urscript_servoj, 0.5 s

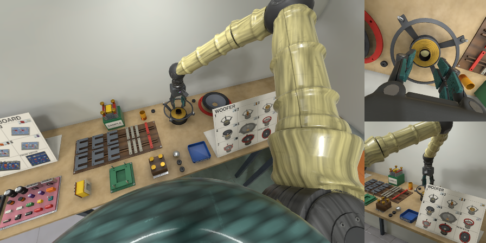R joints 111 31 36 95 -70 -48 46, 780 -227 147, 1 0 -100, -2 100 0, 54. Torso joints 784. Base. Head -19 52. Camera 121 -25 845, 58 -20 -79, -33 -94 0
servoj([1.9432, 0.5427, 0.6277, 1.6592, -1.2280, -0.8344, 0.8072])
rq_move(131)
set_torso([0.784])
set_base([0.000, 0.000, 0.0000])
set_head([-0.3342, 0.9076])

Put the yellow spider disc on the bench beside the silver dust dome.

servoj([1.8501, 0.5137, 0.6154, 1.6074, -1.2665, -0.7698, 0.8232])
set_base([0.000, 0.000, -0.0006])
